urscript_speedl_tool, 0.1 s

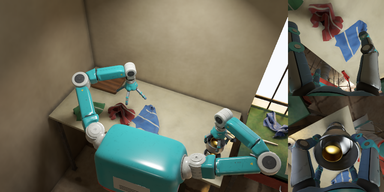R 397 1232 867, 1 100 -1, -100 1 8, 92, tips 0 -53 123, 53 0 123, 0 53 123, -52 0 123. L -81 1222 1219, 0 100 0, 36 0 93, 126, tips 0 73 123, 96 0 109, 0 -73 123, -96 0 109. Base. Camera 1460, 0 71 71, 100 0 0

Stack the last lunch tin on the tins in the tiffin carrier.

speedl(in_tool([-0.003, -0.002, 0.019, 0.00, 0.00, 0.00]), a=5) # right
rq_move(99) # right
set_thumb([0.000, 0.000, 0.000]) # right
set_index([0.000, 0.000, 0.000]) # right
set_middle([0.000, 0.000, 0.000]) # right
set_ring([0.000, 0.000, 0.000]) # right
speedl(in_tool([0.000, 0.000, 0.000, 0.00, 0.00, 0.00]), a=5) # left
rq_move(0) # left
set_thumb([0.000, 0.000, 0.000]) # left
set_index([0.000, 0.000, 0.000]) # left
set_middle([0.000, 0.000, 0.000]) # left
set_ring([0.000, 0.000, 0.000]) # left
set_base([0.000, 0.000, 0.00])
